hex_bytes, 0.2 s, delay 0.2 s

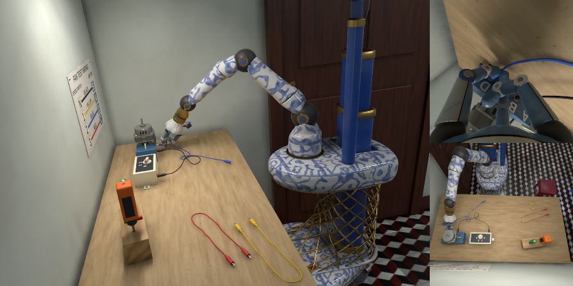R -306 636 1551, -56 81 16, 14 28 -95, 9, tips 0 -11 143, -18 -10 95, 1 5 142. Base. Camera 664, -4 39 92, 100 10 0

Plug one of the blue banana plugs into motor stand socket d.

7EC7F07F5800800800EC3800800800800800800800800800801801802
